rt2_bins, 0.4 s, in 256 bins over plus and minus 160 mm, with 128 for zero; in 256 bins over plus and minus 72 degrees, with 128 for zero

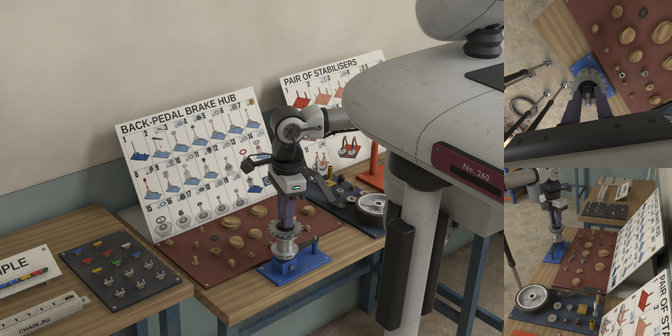R 605 10 135, 0 0 -100, 96 -27 0, 24. Camera -442 791 948, 74 -49 -47, -55 -84 1

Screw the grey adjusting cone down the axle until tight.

0 128 128 128 129 128 210 199
